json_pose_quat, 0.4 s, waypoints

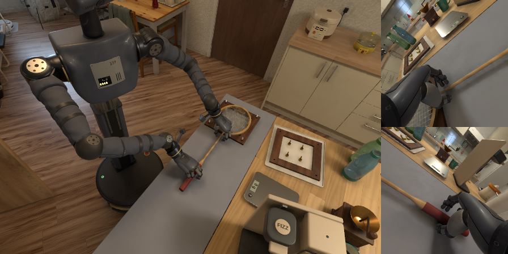R 547 152 22, 22 10 -97, 91 33 24, 42, tips 15 18 124, 24 75 126, 6 75 126, -10 40 64, -22 40 58. L 456 409 22, -1 1 -100, -94 -35 1, 26, tips 15 -27 124, 23 -67 125, 6 -67 125, -10 -40 63, -21 -39 59. Base. Camera 912 -212 967, -49 42 -76, 59 80 7
{"right": {"position": [0.547, 0.152, 0.022], "rotation": [0.062, 0.569, 0.813, 0.104], "gripper": 0.042, "thumb": [0.015, 0.018, 0.124], "index": [0.024, 0.075, 0.126], "middle": [0.006, 0.075, 0.126], "ring": [-0.010, 0.040, 0.064], "little": [-0.022, 0.040, 0.058]}, "left": {"position": [0.456, 0.409, 0.022], "rotation": [0.002, -0.820, 0.572, 0.008], "gripper": 0.026, "thumb": [0.015, -0.027, 0.124], "index": [0.023, -0.067, 0.125], "middle": [0.006, -0.067, 0.125], "ring": [-0.010, -0.040, 0.063], "little": [-0.021, -0.039, 0.059]}, "base": [0.000, 0.000, 0.000]}

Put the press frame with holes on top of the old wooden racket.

{"right": {"position": [0.547, 0.151, 0.071], "index": [0.024, 0.075, 0.125], "ring": [-0.010, 0.040, 0.066], "little": [-0.022, 0.039, 0.059]}, "left": {"position": [0.455, 0.410, 0.070], "rotation": [0.005, -0.820, 0.572, 0.003], "gripper": 0.025, "ring": [-0.010, -0.040, 0.065]}}
